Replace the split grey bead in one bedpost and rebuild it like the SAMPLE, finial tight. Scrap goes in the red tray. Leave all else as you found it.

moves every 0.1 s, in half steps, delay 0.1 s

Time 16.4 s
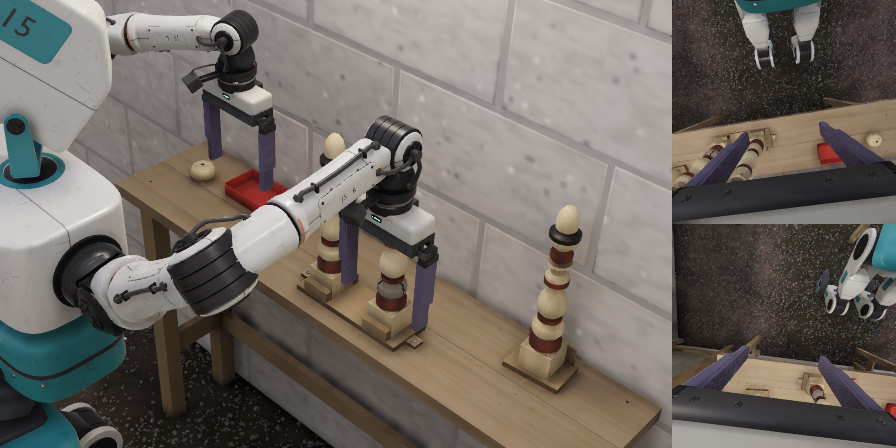C537 R523742528500600500429500570128e470688476 L463751625500600500429500570128e396702653

hold
R500494500 L500494500
R500482500e500482500 L500482500e500482500
R500466500e500464500 L500466500e500466500
R500454500e500456500 L500454500e500456500
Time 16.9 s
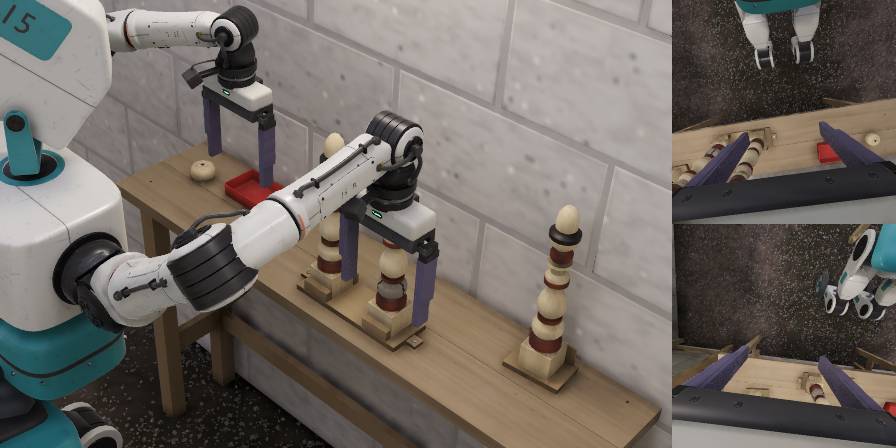C537 R523739528500600500429500570128e470686476 L463748625500600500429500570128e396701653

R500448500e500454502 L500448500e500454496
R500452500e500456502 L500452500e500454498
R500456500e500458500 L500458500e500458500
R500460500e500458500 L500460500e500460500
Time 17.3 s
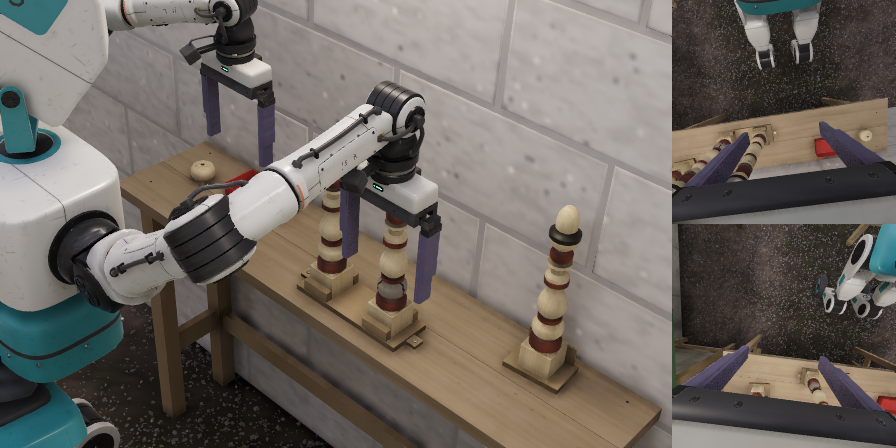C537 R523730528500600500429500570128e470676477 L463738625500600500429500570128e396691652

R500466500e500460498 L500464500e500462502
R500478500e502468496 L500478500e500468504
R500492500 L500492500
hold
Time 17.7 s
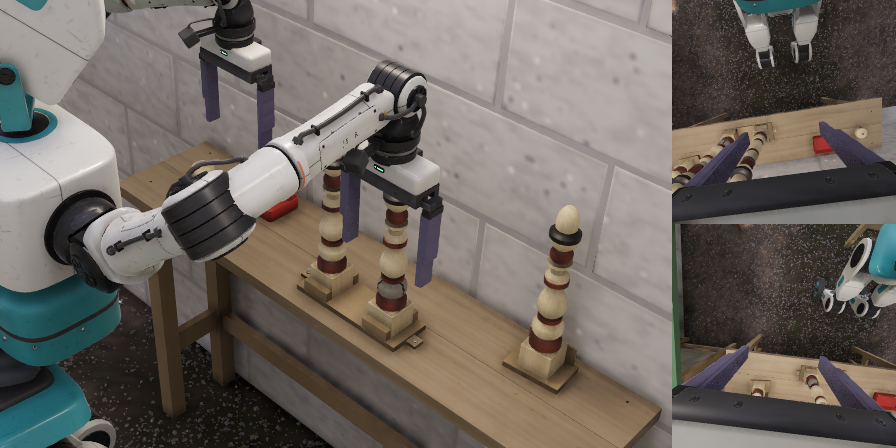C537 R523722528500600500429500570128e470668476 L463731625500600500429500570128e396682653

hold
hold
hold
B500500497
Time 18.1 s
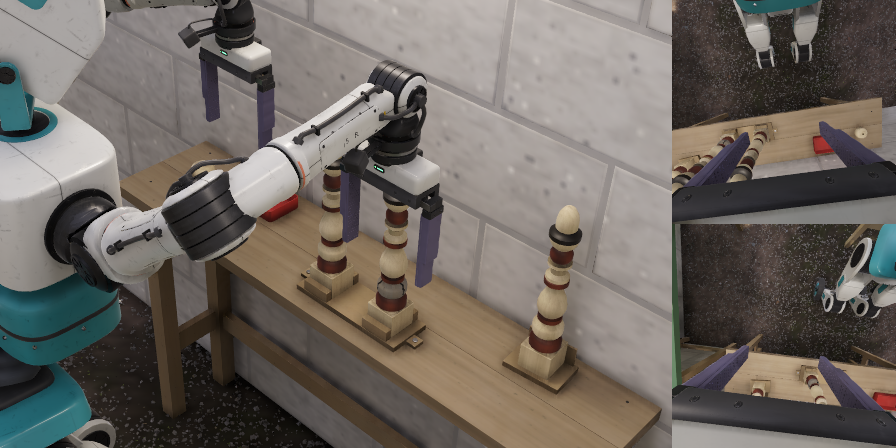C537 R523722528500600500429500570128e470668476 L463731625500600500429500570128e396682653

B502500487
B506500471
R502500498 L502500498 B509500455
R502500498 B511499443
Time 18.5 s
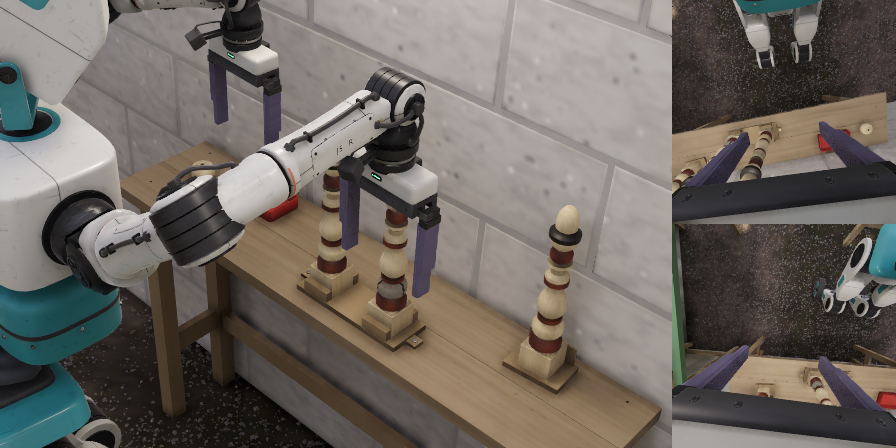C537 R522722520500600500433500574128e467668473 L468731621500600500433500574128e400682653

R500500496 L502500498 B512499436
B512499433
B511499435
B510500442
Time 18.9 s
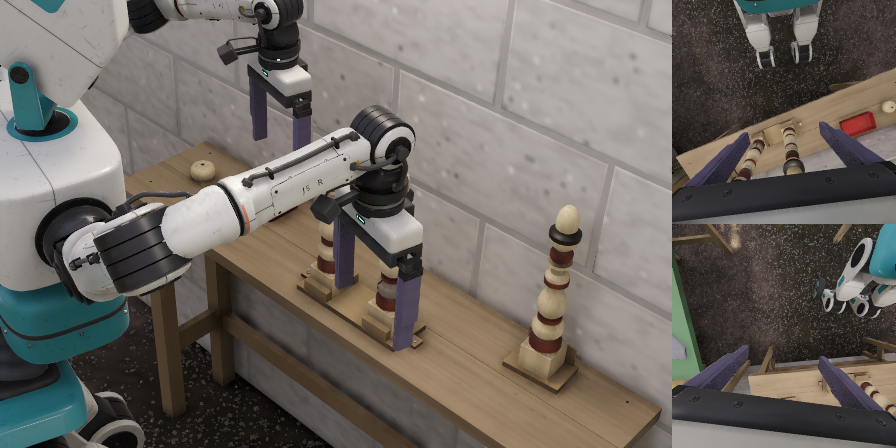C537 R517722496500600500449500586128e454668461 L483731605500600500449500586128e422682650

B508500454
B506500469
R500500502 B503500485
R500500504 L498500502
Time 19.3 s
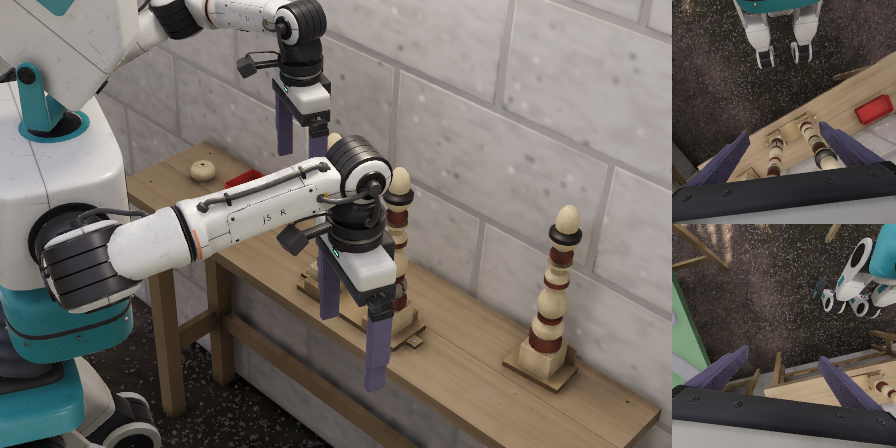C537 R511722481500600500460500592128e442668453 L491731593500600500460500592128e438682645

R500498504
hold
hold
hold
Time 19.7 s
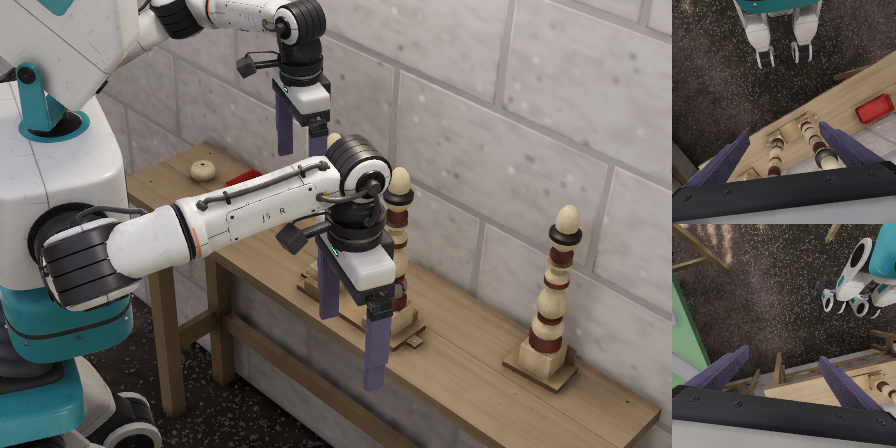C537 R511722481500600500460500592128e442668453 L491731594500600500460500592128e439682645

R502500500
R508502495500502496500
R519504486499504492500
R528504480499506488500
R538506473499508484500
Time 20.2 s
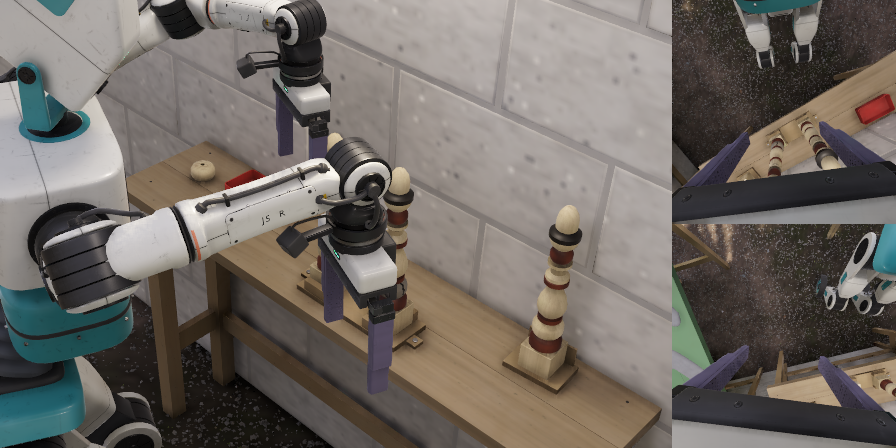C537 R513723480503600500461501592128e442668453 L491731594500600500460500592128e439682645

R549508464498508480500
R558506455496510474500
R566506446495512470500
R573504440495512468500
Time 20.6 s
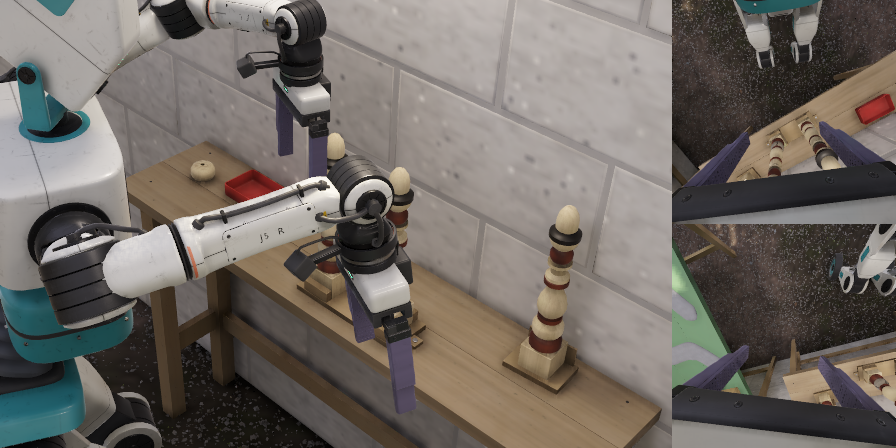C537 R521724474515599498467507594128e441671450 L491731594500600500460500592128e439682645

R580500431493512464500
R586496424491512461500
R588492420488510457500
R589488418488508455500
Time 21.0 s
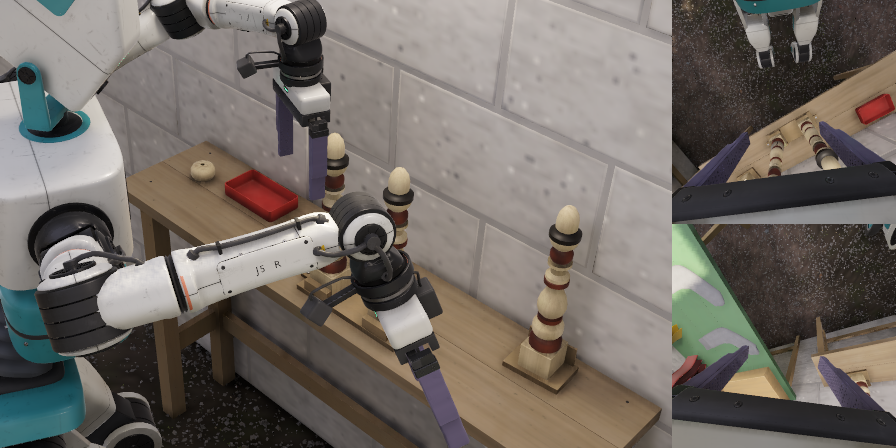C537 R540724458541591491480519596128e441677446 L491731594500600500460500592128e439682645

R589482418486506453500
R588476422484504453500e500542480
R587470432480500452500e504546482
R586468447478494452500e507548483
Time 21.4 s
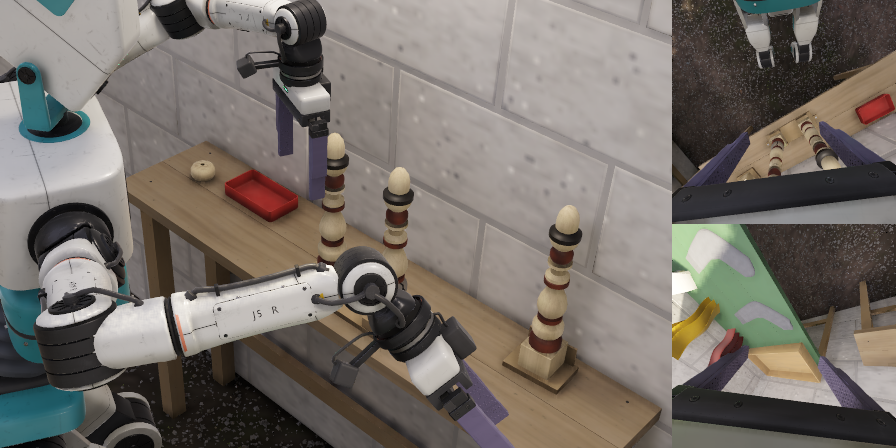C537 R559721440568571480494533594128e440686441 L491731594500600500460500592128e439682645

R581464465476488452500e509550485
R577460487474482452500e511548489
R572462516472474454500e517548492
R566466545470468456500e520552494
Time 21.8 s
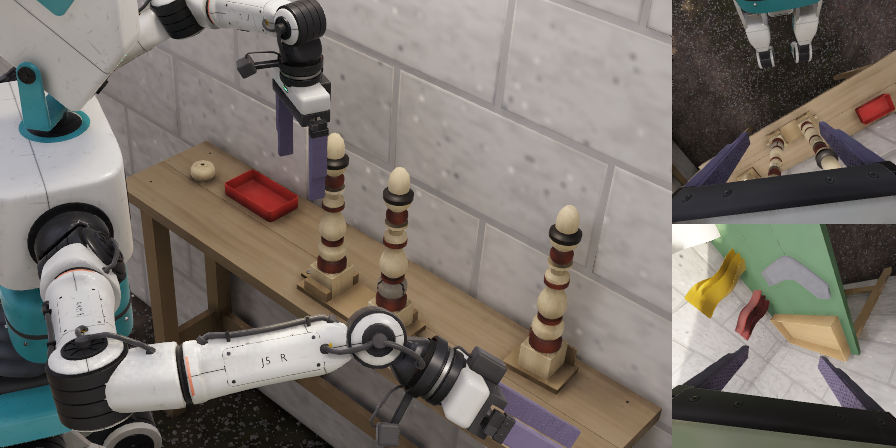C537 R577713432589539477500550587128e443697438 L491731594500600500460500592128e439682645

R558470573468462459500e522550498
R546478598467456463500e526548502
R534484618465452467500
R525486624461452469500
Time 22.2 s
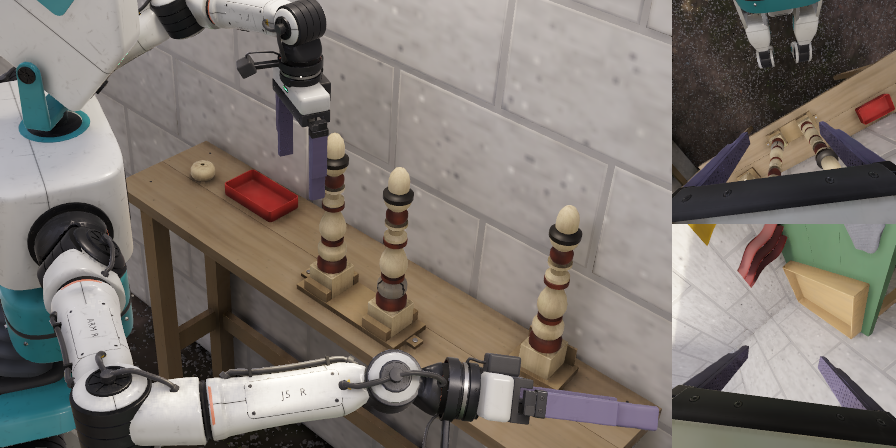C537 R590707447600507499496569572128e448707438 L491731594500600500460500592128e439682645

R514492617457454471500
R505496606456458476500
R498504600454460480500
R495516601452460484500e538524519
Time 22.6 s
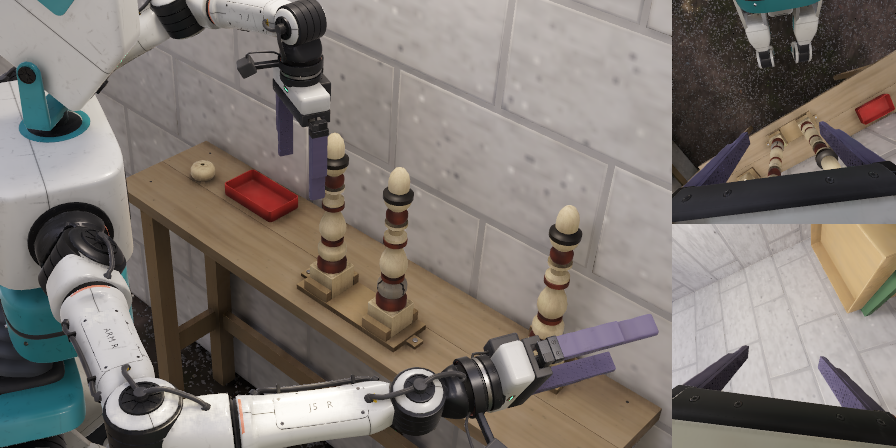C537 R593706469595492530492587548128e455714441 L491731594500600500460500592128e439682645

R490530597449462486500e536506521 Le500498500
R486540590447464490500e534494521 Le500500498
R480550590437460493500e538490525
R475562584429458496500e541480529 Le500498498
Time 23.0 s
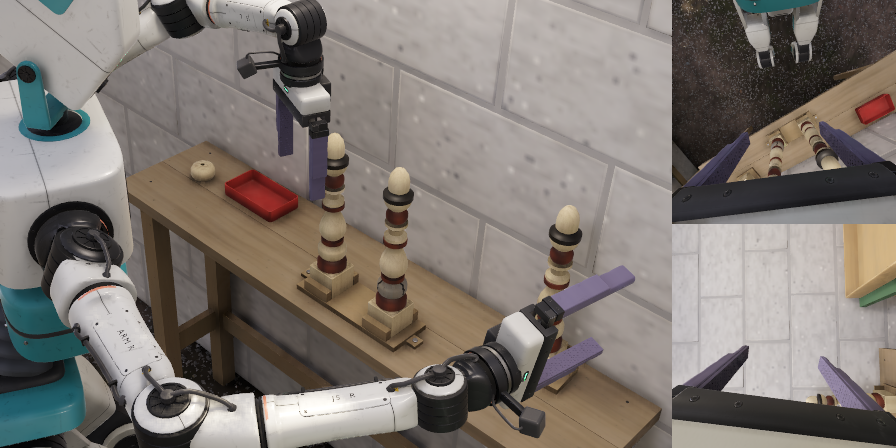C537 R591711491581499558493599511128e462717444 L491731594500600500460500592128e439682645

R478562550438466501500e534476527
R480560520442474505500e530476524
R482558500442480507500e522472520
R484552479443484509500e520468520
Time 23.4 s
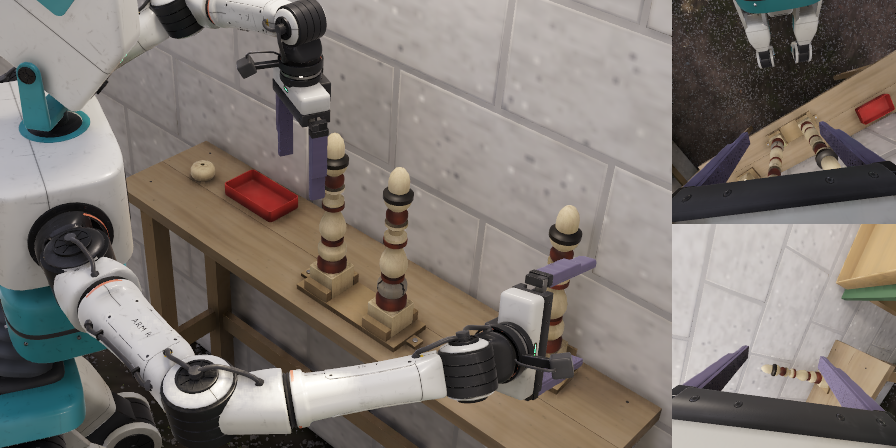C537 R587724503563532571497592461128e470712450 L491731594500600500460500592128e439682645

R484544459443488511500e518466521
R483534441445494513500e513466517
R484522427449500514500e511462517
R485512415451504514500e509462517
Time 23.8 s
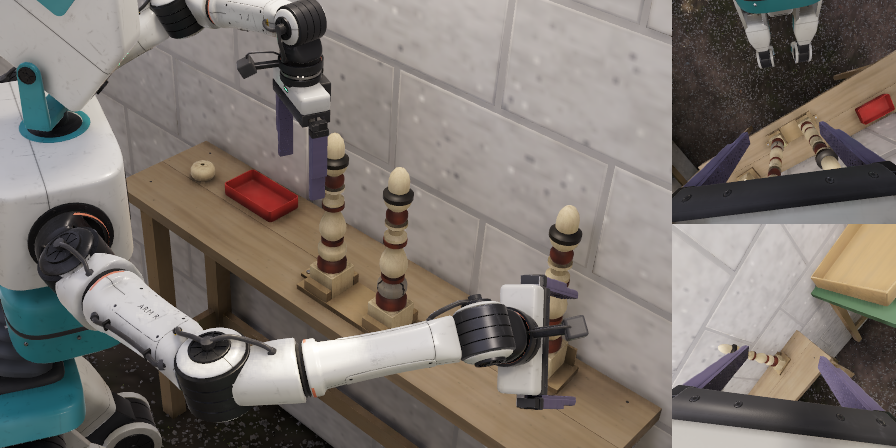C537 R583734495554564555496567426128e473705454 L491731594500600500460500592128e439682645

R486504405451510514500e509464517
R484494401455514514500e505464516
R482486403459518514500e503466516
R482478409465520511500e501468514
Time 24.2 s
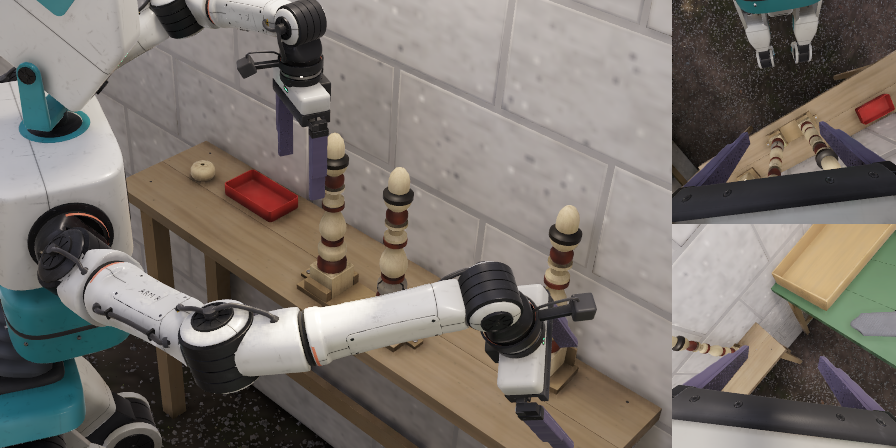C537 R579735475548584525485536408128e474697457 L491731594500600500460500592128e439682645

R481474415469518509500
R482472425473518508500
R483474437476518506500
R484476449482514504500
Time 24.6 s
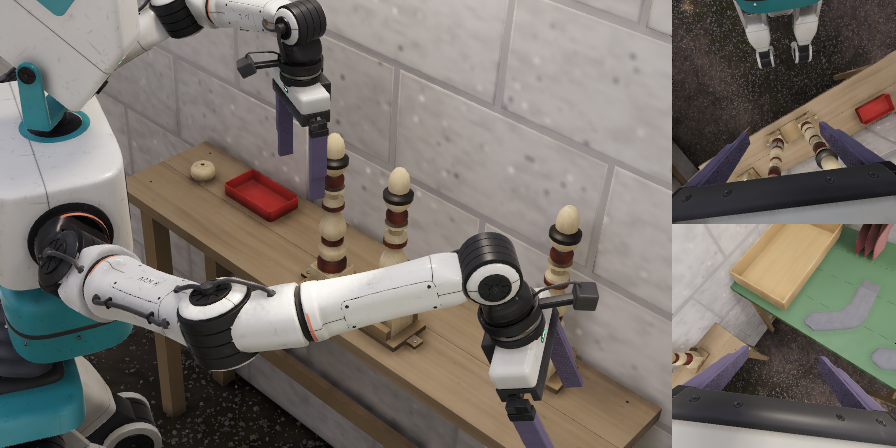C537 R575730458544590500471514405128e475691459 L491731594500600500460500592128e439682645

R487480461486510503500
R490486473490508503500
R495492486
hold
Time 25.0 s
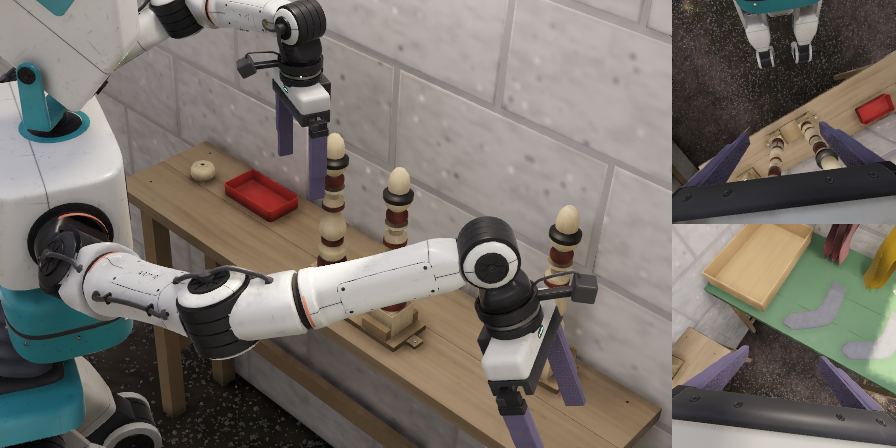C537 R572725447540590484461501408128e474689460 L491731594500600500460500592128e439682645

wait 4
R500500502
hold
hold
R497500516500504502500 L498506498498486504496
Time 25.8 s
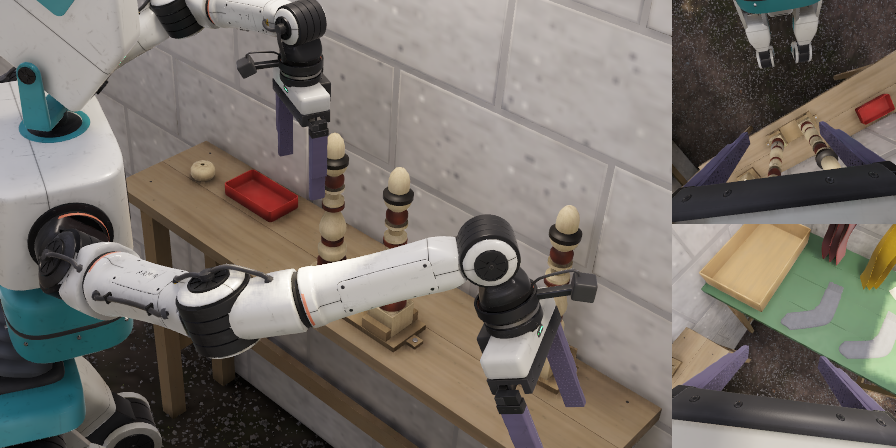C537 R572724447540590483461500408128e474689460 L491731594500600500460500592128e439682645

R491502535500506502492 L498514496497470508488
R483502558500510504500e502508498 L497524492491452513500
R476500574503514506485e508506505 L495532488487434515477
R472500595505518508500e511492515 L495540486481418516500
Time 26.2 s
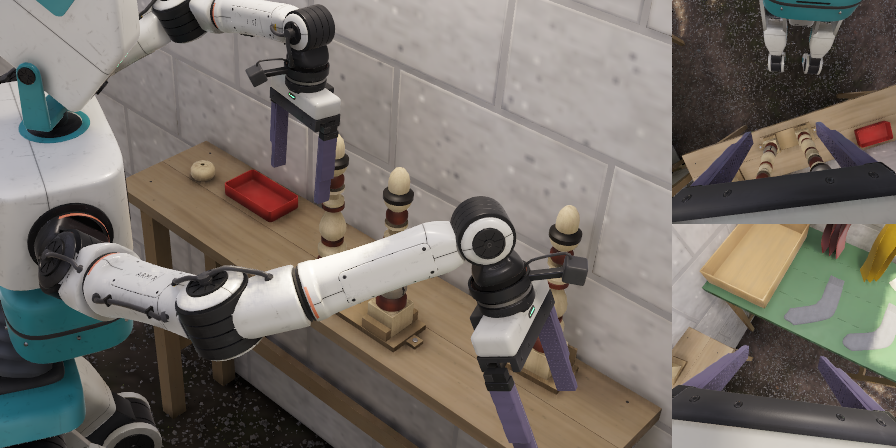C537 R569725456537591481455500411128e474689460 L490735592493600494436500577106e440684645

R469498609505520508479 L496544482475408514488
R465500613505520508500 L500546482473404512500
R465502613507520509492 L504546482471402509489
R465502613507520509500 L506544481470400501500
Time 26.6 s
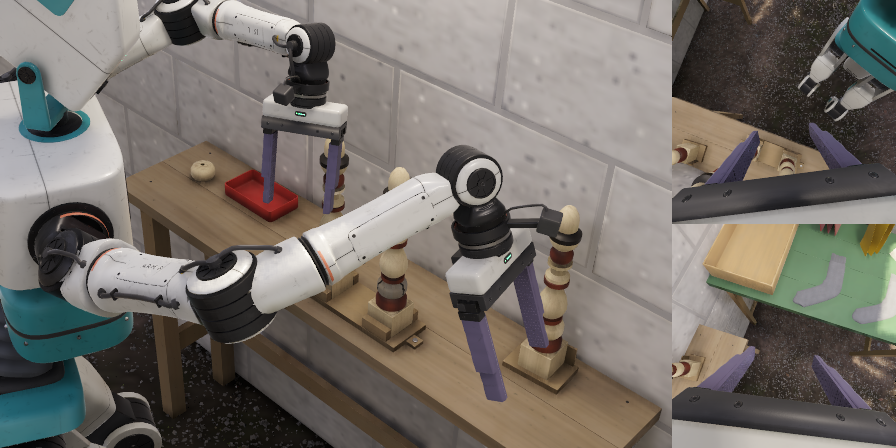C537 R563724476530593479444500417105e477687464 L490743589493597475404500527092e438690655

R465502613507520509493 L509542485469402495491
R469502603507518507500e518478547 L509538489473412490500e451492558
R473502589506516505500e514480543 L511534491477422490500e457468534
R477502578506514505492e513484539 L509528493481430488500e464450507
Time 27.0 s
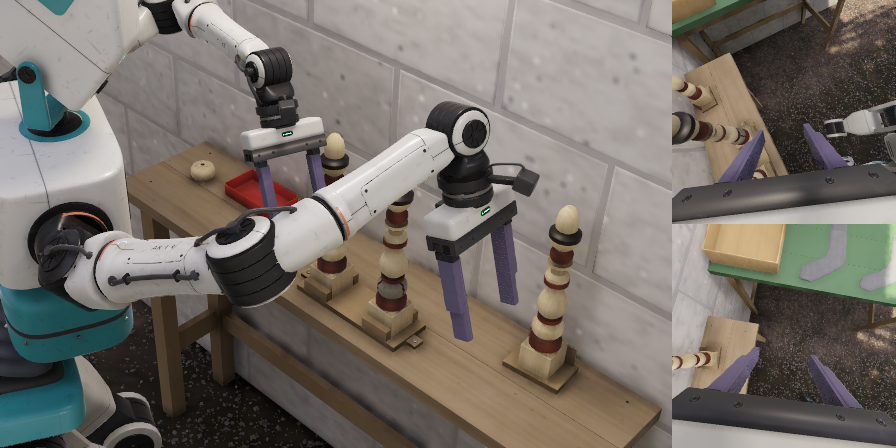C537 R555725503521596480431499427090e481682474 L492754586525588459413501450072e428692670

R478502570506512505500 L508524495485438487500e477444490
R481500564506512505500 L506522499487444487500e494462480
R483500562506512503493 L506524499489448489500e513504489
R480500576506514503500 L506526501491444487500e535548491
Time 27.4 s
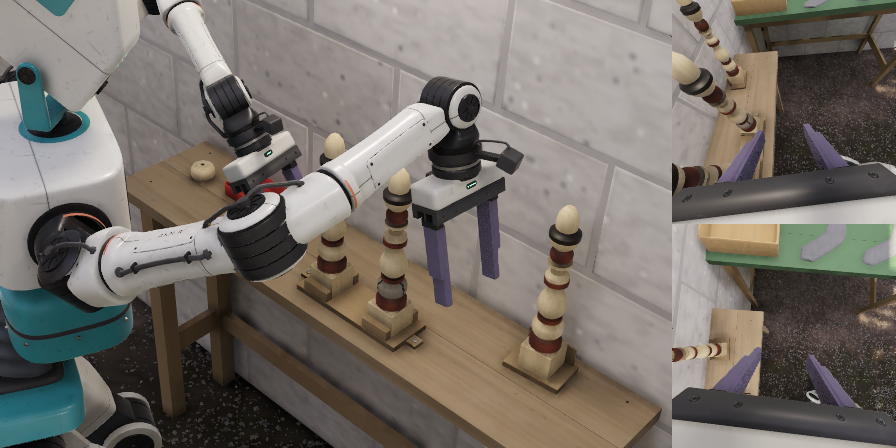C537 R551725518515597482424500435076e484679483 L493760585550580467444501417072e423682670

R474500595506516505500 L508528503492436483500e554560473
R469498607506520505492 L510522503492438481500
R467498613508524505500 L508514503495452484500
R470498615510524505493 L504508502497472490500
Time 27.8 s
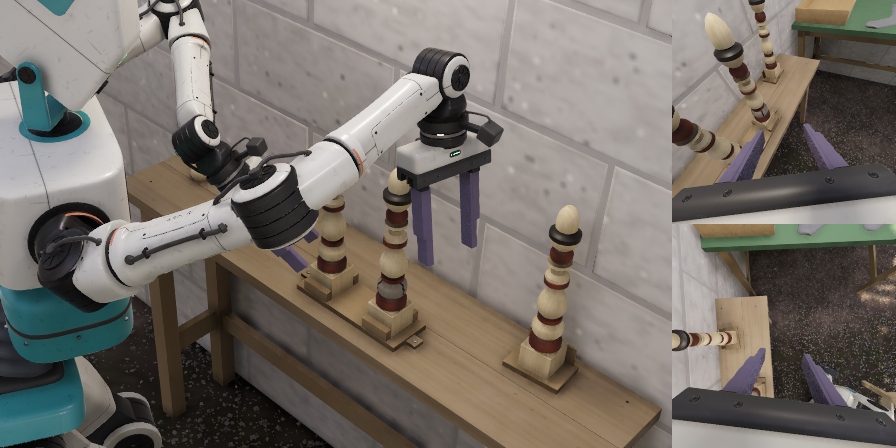C537 R545725539510598485416500446067e487677495 L495765585569572489484500401072e433692664

R470498617510524505500 L502504502500488496500
R470496617510526505500
R472496617510526505500
R474498617510526503500
